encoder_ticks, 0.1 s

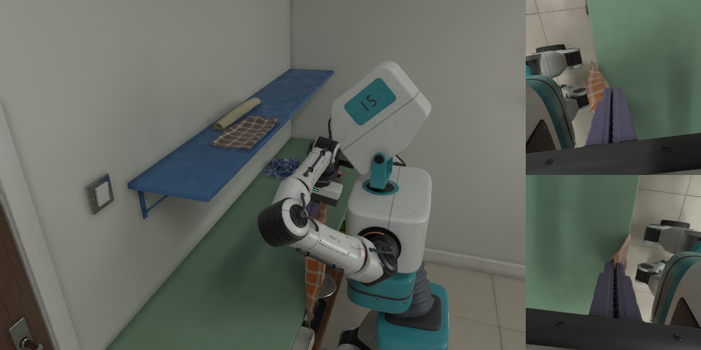R joints 135 39 -78 128 132 -98 6, 249 -124 315, 18 0 -98, -98 1 -18, 3. L joints 138 38 -81 128 133 -95 4, 252 117 315, 18 0 -98, 98 -1 18, 2. Torso joints 294. Base. Camera -14 1103 999, 33 -83 -44, -93 -35 -4
3583,2487,1161,3509,3555,937,2118,3,3615,2477,1123,3502,3559,965,2094,2,294,0,0,2048

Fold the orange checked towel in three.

3548,2499,1127,3548,3455,972,2114,5,3597,2482,1073,3535,3466,1006,2087,0,293,0,0,2048
